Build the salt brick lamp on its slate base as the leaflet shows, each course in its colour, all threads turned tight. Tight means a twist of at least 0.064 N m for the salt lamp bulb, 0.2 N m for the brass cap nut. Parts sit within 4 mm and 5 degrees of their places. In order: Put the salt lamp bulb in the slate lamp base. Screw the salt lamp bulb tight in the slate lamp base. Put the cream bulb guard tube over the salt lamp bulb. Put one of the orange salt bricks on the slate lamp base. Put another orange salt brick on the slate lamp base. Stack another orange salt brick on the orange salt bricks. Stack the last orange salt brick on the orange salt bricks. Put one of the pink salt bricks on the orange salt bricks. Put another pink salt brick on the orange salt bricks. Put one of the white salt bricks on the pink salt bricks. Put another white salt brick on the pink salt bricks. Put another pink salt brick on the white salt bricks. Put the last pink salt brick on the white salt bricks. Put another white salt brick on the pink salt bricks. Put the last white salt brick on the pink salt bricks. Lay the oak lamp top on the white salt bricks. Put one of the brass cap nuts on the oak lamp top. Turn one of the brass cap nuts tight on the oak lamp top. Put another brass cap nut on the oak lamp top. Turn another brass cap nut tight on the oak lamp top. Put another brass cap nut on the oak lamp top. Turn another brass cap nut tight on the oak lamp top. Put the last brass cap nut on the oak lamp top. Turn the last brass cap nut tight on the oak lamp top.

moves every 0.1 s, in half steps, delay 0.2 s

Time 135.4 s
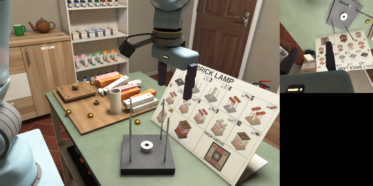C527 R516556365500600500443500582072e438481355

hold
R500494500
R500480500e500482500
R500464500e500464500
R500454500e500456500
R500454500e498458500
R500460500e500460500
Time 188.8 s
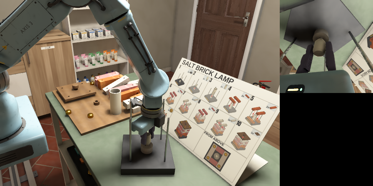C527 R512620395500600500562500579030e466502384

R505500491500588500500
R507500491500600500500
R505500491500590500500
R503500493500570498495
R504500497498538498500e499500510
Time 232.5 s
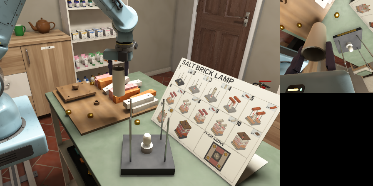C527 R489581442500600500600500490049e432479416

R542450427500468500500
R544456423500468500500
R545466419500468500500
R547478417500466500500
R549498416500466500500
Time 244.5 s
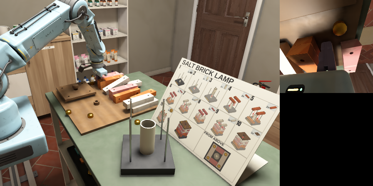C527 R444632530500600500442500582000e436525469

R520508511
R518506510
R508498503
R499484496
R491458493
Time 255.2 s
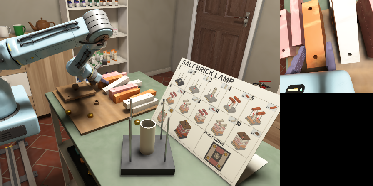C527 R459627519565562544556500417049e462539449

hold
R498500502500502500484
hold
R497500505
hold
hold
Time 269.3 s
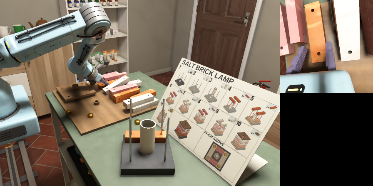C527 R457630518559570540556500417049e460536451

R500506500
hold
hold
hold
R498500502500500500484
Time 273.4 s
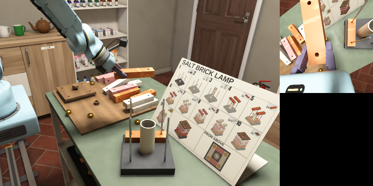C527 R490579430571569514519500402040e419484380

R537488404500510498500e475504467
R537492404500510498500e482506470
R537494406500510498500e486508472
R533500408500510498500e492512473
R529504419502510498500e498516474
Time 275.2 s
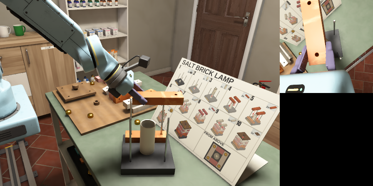C527 R507579384572569501502499400040e412489363

R481516462502500498500
R491512479
R497506492
hold
hold
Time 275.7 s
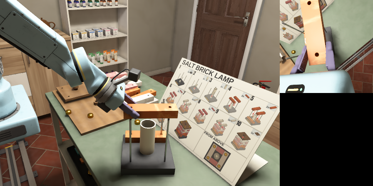C527 R501584373573568502502501400040e406494352

hold
R500502500
R500506500
R500508500
R500506500
R498506500
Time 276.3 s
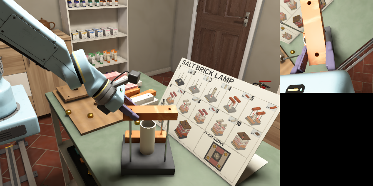C527 R501585373573568502502500400040e406496350

R498508500
R500506500
R500502500
hold
hold
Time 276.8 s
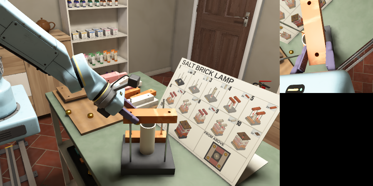C527 R501587373573568502502500400040e407498349

R500510500
R500526500
R500542500
R500550500
R500558500
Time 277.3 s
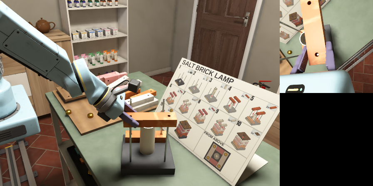C527 R501592373573568502502500400040e408501347

R500558500
R498558500
R498558500500500500500e516564469
R500558500e516564473
R500558500e515562476
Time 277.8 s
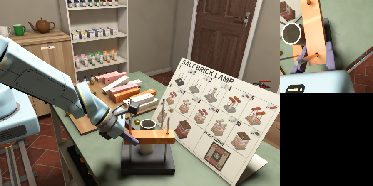C527 R501608373573568502502500400040e413516337

R498556502e513562478
R500554502e511560480
R500544500e506550483
R500532500e505536489
R498518500e501522494
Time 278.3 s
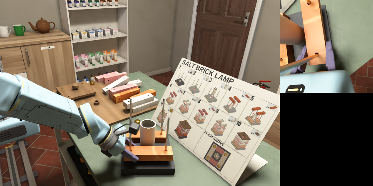C527 R501624373573569502502500400040e418533331

R500508500e499512496
Re495506495
hold
hold
R498500502
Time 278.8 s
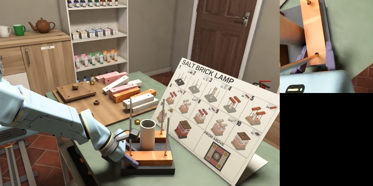C527 R501628373573569502502500400040e419539330

R498504502
R500498500
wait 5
R500498500500500500510
R500500498500500500509
hold
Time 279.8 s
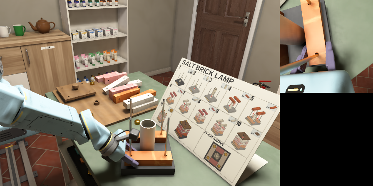C527 R501628373573569502502500400040e419539330

hold
hold
hold
hold
R492488499
R484474498
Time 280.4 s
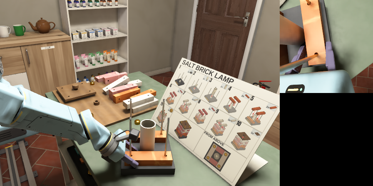C527 R501628373573569502502500400049e419539330

R473458498
R471452498
R473456498
R482468499
R490484499
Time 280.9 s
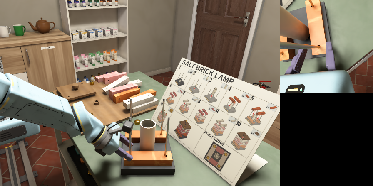C527 R495619372573569502502500400049e412528330

hold
R500500500
hold
R500496500500500502460
R500482500501498504460
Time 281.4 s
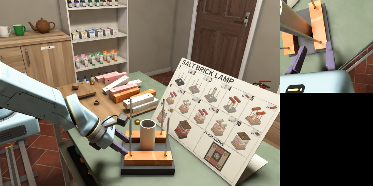C527 R494615372573569502502500400049e410525331

R500460500499496504460
R500436502499492506500
R499416504499490508500
R499406508499490510500
R502406516499490510460
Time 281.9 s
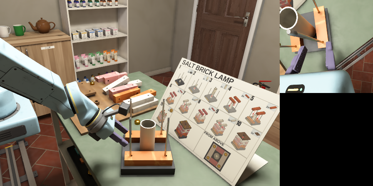C527 R494605372570572505507500400047e409514337

R509416535499488510470
R514430553499488510500
R516452568497490510500
R517472576497492510500
R517488578499492508500
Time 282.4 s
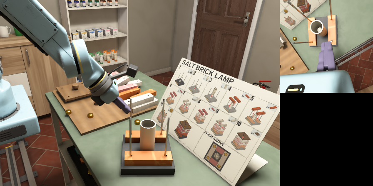C527 R495582382562578511517500402000e407485366

R519498576499492508500
R517504576497492508500
R518506582497490507500
R517506580499490506500
R520510582497492508500
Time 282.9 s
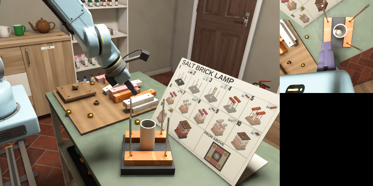C527 R500580404554583514525500403000e416478392

R520514586497492508500
R519514590497490508500e531514574
R521516594497488510500e529518577
R522520600495488511500e530524583
R522522600495490509500
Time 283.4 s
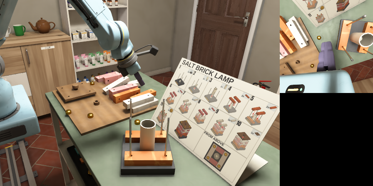C527 R506584430544588517535500406000e426481417

R522520598495490509500
R524522598495488509500
R524526598495488509500
R522528598497488508500
R522530598495488509500
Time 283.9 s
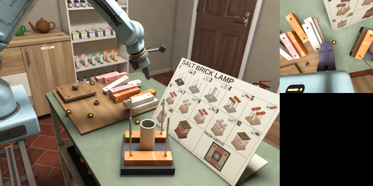C527 R512590455535592517544500410000e432488436

R522534596495490509500
R522538596495490509500
R523540592495488509500
R523546590495488509500
R520554586493488509500
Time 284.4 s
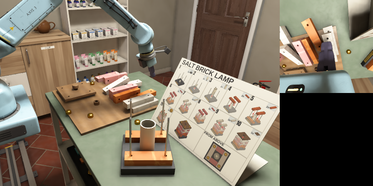C527 R518599482525596516553500415000e438502455

R517560580493488507500
R516564572495490507500
R515562561497490507500
R512550543497492505500
R506534527498496502500
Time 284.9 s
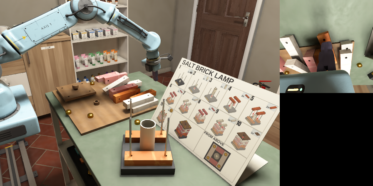C527 R523615504515598512562500422000e446525469

R502516514
R501504504500498500500
hold
hold
R500508498
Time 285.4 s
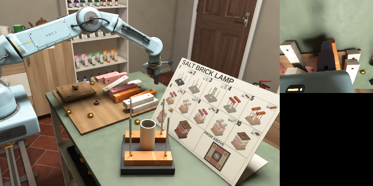C527 R524621509513598511565500424000e449537473

R500518500
R502532500
R500538500
R495538497e508516497
R493532493
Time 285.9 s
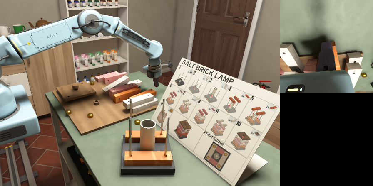C527 R524626509513598511565500424000e450540473

R488524488
R482514484
R477504481
R475500479
R475500479
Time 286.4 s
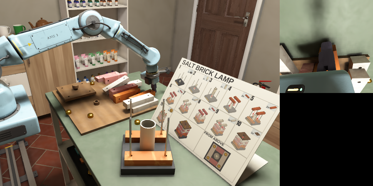C527 R521633506513598511565500424000e450540472

R475500477
R475500477
R475500477
R475500477
R475500479
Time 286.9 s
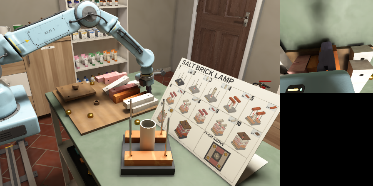C527 R514633500513598512565500424000e448532471

R473500480
R475500477
R475500477
R475500477
R473502480
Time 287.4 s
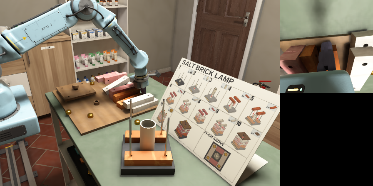C527 R507633494513598512565500424000e446525469

R475500479
R477500479
R479498481
R484492486
R488484490
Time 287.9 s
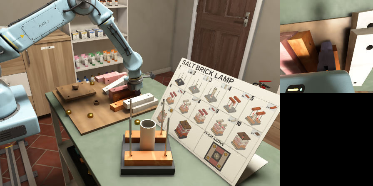C527 R500633488513598512565500424000e445519466

R495466497e488474490
R500450500e484468490
R500450502
R500458502
R502474502
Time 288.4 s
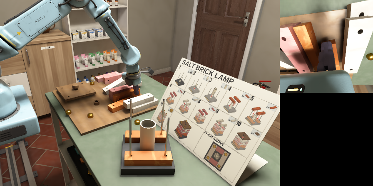C527 R498624487513598512565500424000e442512463

hold
hold
hold
R495496493503500495540
R488490484509500491540
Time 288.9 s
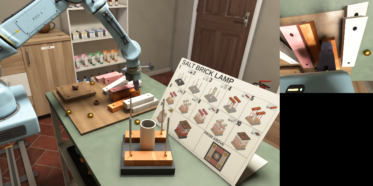C527 R499620487513598511565500424000e440509463

R480484473514500484540
R475484465517498479538
R475488465517498479500
R475492467516500482500
R475494469514500484500
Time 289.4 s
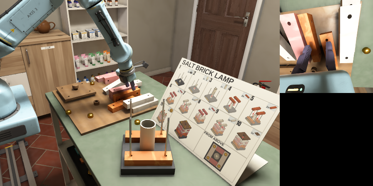C527 R494617481526594523565500424045e440501450

R475496469516498484500
R477498469516498482500
R477502467516498482500e532528384
R473508463519498479500e535546378
R472514460523498477500e537564380
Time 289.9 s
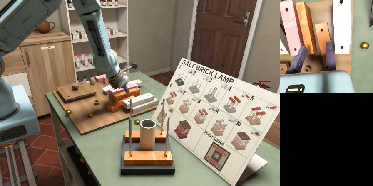C527 R487615472541584535566500425048e447500421

R475522467523498477500e538578398
R481530477519498477500e538588414
R490528487516500482500e530580443
R495522495510500488500e520558467
hold
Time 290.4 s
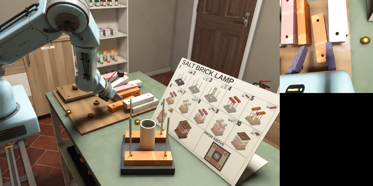C527 R481620463557566550566500425048e456517392

hold
R500502500
hold
hold
R500514500
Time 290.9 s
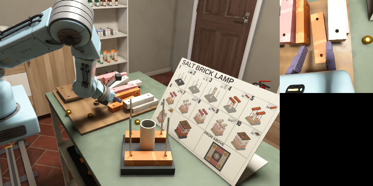C527 R481623463559562552566500425048e459525388

R502528500
R504538499
R502538498
R502530498502500500500
R500522500
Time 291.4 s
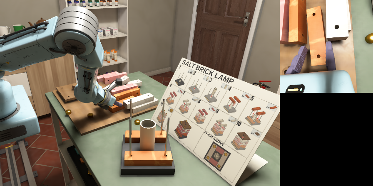C527 R481629463559562552566500425048e461530388

hold
R500502500
R500500500
hold
R500500500500502500484
R498500500
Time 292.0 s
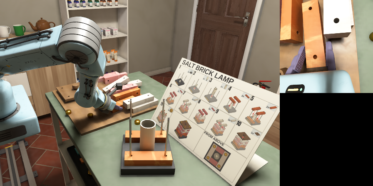C527 R481633463559561553566500425048e463536387

R496500503
hold
R497500505
hold
R498500502500498500490
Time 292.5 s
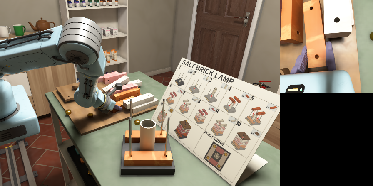C527 R481633463559561552565500424040e463537387

hold
hold
hold
hold
R500490500
R500478500
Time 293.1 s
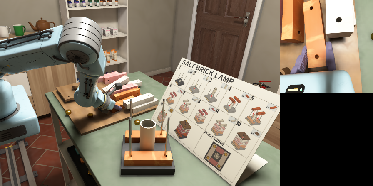C527 R481633463559562552566500425040e463537387

R500458500500498498500
R498440498500494498500e474434500
R499422496502488500500e458414490
R499412492502484500500
R499408482502480500500
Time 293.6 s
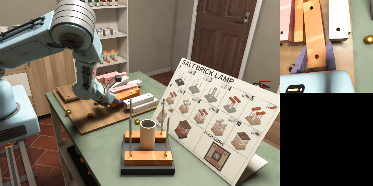C527 R480622463557562554569500427040e460527388

R502408473502478500500
R504410459502476500500
R507418447502476500500
R509434432502476500500
R511444424500476500500
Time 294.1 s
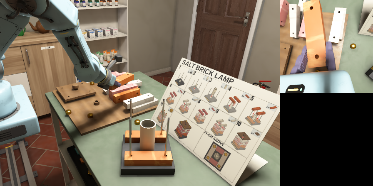C527 R481597456545562565582500443040e441505375

R512452415502476500500
R513458409502476498500
R515464405502478498500
R515468403502476500500
R514474401502476500500e458580433
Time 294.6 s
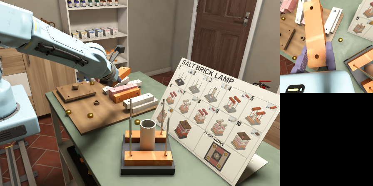C527 R484583430527562573594499466040e417518339

R514476401504476499500
R514480401502476500500
R514484401502478500500
R515492405502478502500e496534486
R512498413502480502500e505532491
